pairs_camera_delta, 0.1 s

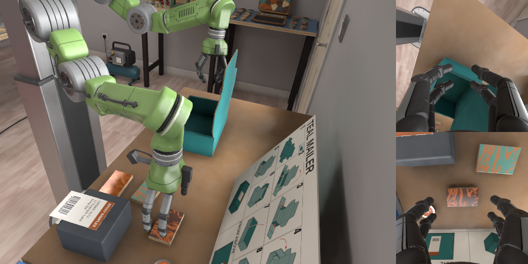R -71 172 646, -7 82 57, 32 -53 79, 107, tips 18 -61 147, 18 62 147, -18 61 147, -18 -62 147. L 45 -205 1067, -12 85 51, 98 2 20, 34, tips 18 25 146, 18 -25 147, -18 -24 147, -18 25 146. Base. Camera 593, 6 -81 -58

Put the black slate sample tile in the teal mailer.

R: position x=-1 y=-1 z=+1 rotation rx=+0.1 ry=+0.0 rz=+0.1 grip=-1 thumb thumb_x=+0 thumb_y=+0 thumb_z=+0 index index_x=+0 index_y=+0 index_z=+0 middle middle_x=+0 middle_y=+0 middle_z=+0 ring ring_x=+0 ring_y=+0 ring_z=+0 | L: position x=+0 y=-16 z=+11 rotation rx=-0.1 ry=-8.0 rz=-4.0 grip=-1 thumb thumb_x=+0 thumb_y=+1 thumb_z=+1 index index_x=+0 index_y=+0 index_z=+0 middle middle_x=+0 middle_y=+0 middle_z=+0 ring ring_x=+0 ring_y=+1 ring_z=+0 | base forward=+0 left=+0 turn_left=+0.0
